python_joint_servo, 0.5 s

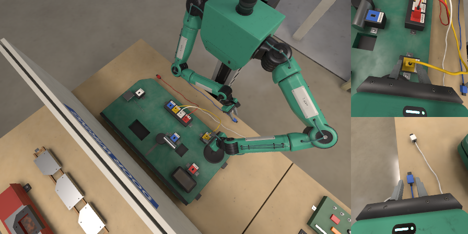R joints 28 -4 -89 103 -156 64 7, 224 298 51, 0 66 -75, 100 1 0, 34. L joints 71 69 -99 109 108 -46 -64, 483 273 104, 1 -58 -81, -100 -2 0, 42. Torso joints 719. Base. Camera 788 293 1145, -23 -24 -94, -71 71 0
right.servo_j([0.488, -0.070, -1.551, 1.790, -2.723, 1.114, 0.117])
right.gripper.move(0.034)
left.servo_j([1.238, 1.200, -1.728, 1.910, 1.884, -0.803, -1.120])
left.gripper.move(0.042)
torso.move(0.719)
base.move(0.000, 0.000, 0.000)

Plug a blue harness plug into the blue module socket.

right.servo_j([0.469, -0.089, -1.571, 1.684, -2.724, 1.018, 0.079])
left.servo_j([1.280, 1.283, -1.674, 1.931, 1.945, -0.907, -1.159])
